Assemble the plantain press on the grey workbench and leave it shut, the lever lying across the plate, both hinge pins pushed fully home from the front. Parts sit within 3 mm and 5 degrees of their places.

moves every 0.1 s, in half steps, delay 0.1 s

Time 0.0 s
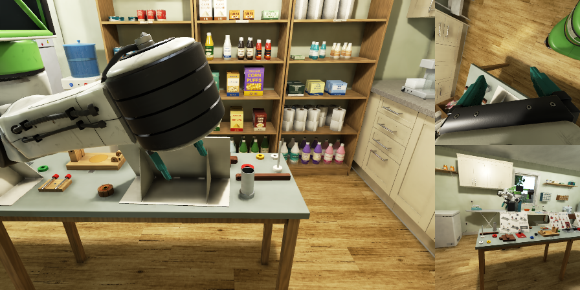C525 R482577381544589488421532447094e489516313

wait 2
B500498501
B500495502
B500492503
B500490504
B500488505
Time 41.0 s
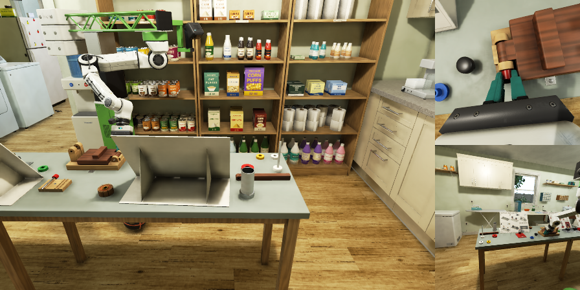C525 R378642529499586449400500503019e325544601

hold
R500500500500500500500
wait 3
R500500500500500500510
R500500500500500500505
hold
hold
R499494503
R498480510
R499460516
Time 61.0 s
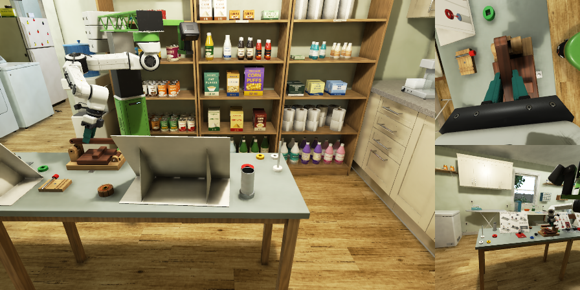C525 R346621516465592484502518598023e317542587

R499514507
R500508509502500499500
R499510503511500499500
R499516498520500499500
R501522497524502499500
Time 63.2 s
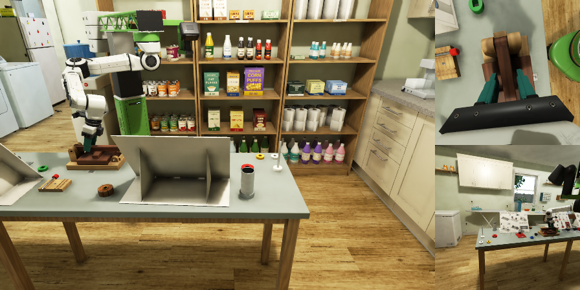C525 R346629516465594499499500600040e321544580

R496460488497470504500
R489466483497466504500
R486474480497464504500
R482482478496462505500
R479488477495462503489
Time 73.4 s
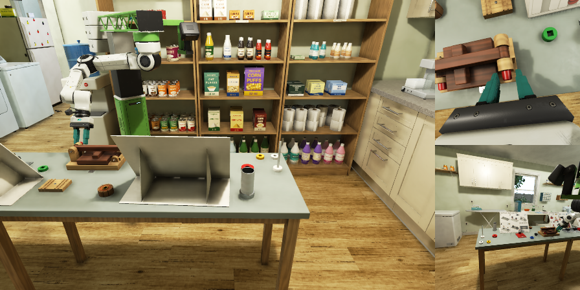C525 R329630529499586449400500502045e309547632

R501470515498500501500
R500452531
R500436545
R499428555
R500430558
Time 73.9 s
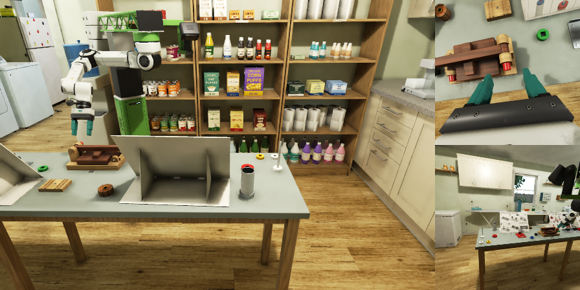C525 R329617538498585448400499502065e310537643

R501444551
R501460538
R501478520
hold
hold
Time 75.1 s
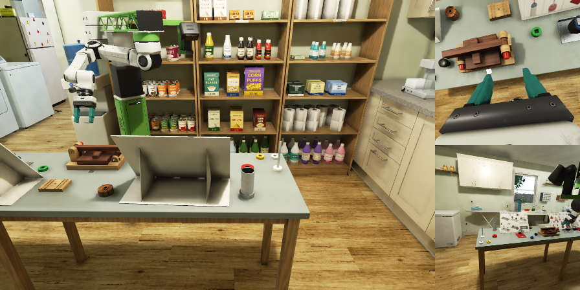C525 R329608547499585448400500502065e313530653

done
